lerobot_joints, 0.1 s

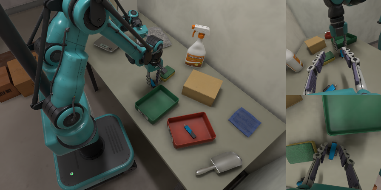R joints -20 32 145 -2 91 110, 479 -23 783, 0 -4 -100, -100 -1 0, 38. L joints 21 49 152 74 111 84, 519 123 883, -1 -96 -26, -100 0 0, 58. Torso joints 63. Camera 160 -622 1583, 23 54 -81, 92 -40 -1
{"right_j1.pos": -20.4, "right_j2.pos": 32.3, "right_j3.pos": 145.4, "right_j4.pos": -2.4, "right_j5.pos": 90.6, "right_j6.pos": 110.1, "right_grip.pos": 33, "left_j1.pos": 21.3, "left_j2.pos": 49.2, "left_j3.pos": 151.6, "left_j4.pos": 73.6, "left_j5.pos": 110.8, "left_j6.pos": 84.1, "left_grip.pos": 50, "t1.pos": 63.2}

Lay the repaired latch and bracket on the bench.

{"right_j1.pos": -20.4, "right_j2.pos": 25.6, "right_j3.pos": 137.5, "right_j4.pos": -2.4, "right_j5.pos": 90.5, "right_j6.pos": 110.1, "right_grip.pos": 33, "left_j1.pos": 21.3, "left_j2.pos": 49.2, "left_j3.pos": 151.6, "left_j4.pos": 73.6, "left_j5.pos": 110.8, "left_j6.pos": 84.1, "left_grip.pos": 50, "t1.pos": 63.2}
